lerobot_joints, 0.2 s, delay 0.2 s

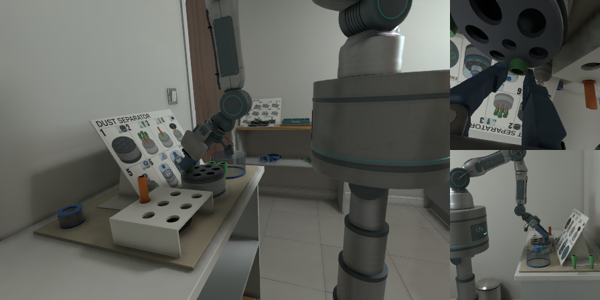R joints -49 62 123 27 -49 4, 445 352 978, 66 24 -71, -34 94 0, 31. Torso joints 451. Base. Camera -80 773 1177, 63 -74 -23, -77 -64 -6
{"j1.pos": -49.4, "j2.pos": 61.9, "j3.pos": 123.3, "j4.pos": 27.1, "j5.pos": -49.2, "j6.pos": 3.8, "grip.pos": 35, "t1.pos": 450.7, "forward.pos": 0.0, "left.pos": 0.0, "turn_left.pos": 0.0}

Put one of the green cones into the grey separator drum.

{"j1.pos": -49.4, "j2.pos": 62.6, "j3.pos": 122.9, "j4.pos": 27.0, "j5.pos": -49.3, "j6.pos": 3.9, "grip.pos": 28, "t1.pos": 450.7, "forward.pos": -0.1, "left.pos": 0.0, "turn_left.pos": 0.0}
